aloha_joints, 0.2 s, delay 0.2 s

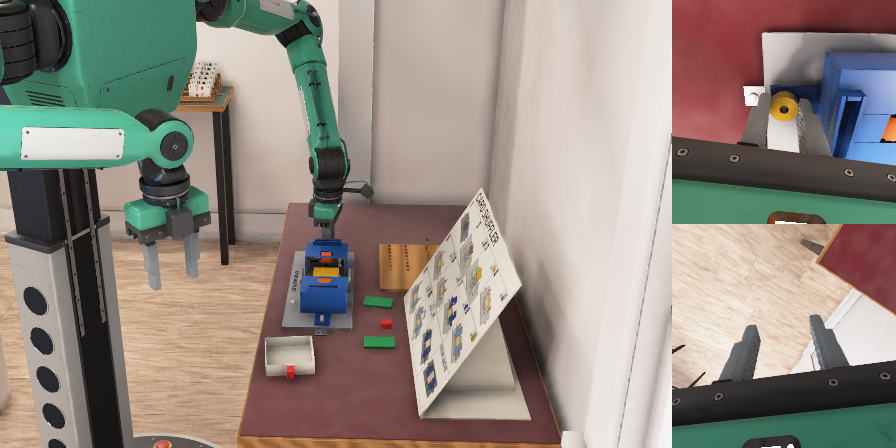R joints 89 68 -105 131 -101 78 -91, 415 -294 331, 1 1 -100, 41 91 1, 50. L joints 5 74 -64 109 44 -46 -116, 276 447 31, 0 0 -100, 28 -96 0, 26. Torso joints 869. Base. Camera 1129 -1153 902, -42 81 -41, 89 46 0
[0.090, 1.297, -1.109, 1.898, 0.776, -0.811, -2.023, 0.23, 1.545, 1.184, -1.832, 2.289, -1.771, 1.354, -1.590, 0.45, 0.869, 0.000, 0.000, 0.000]

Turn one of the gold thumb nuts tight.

[0.176, 1.309, -1.213, 1.901, 0.764, -0.785, -2.693, 0.12, 1.546, 1.183, -1.832, 2.289, -1.771, 1.354, -1.591, 0.45, 0.869, 0.000, 0.000, 0.000]
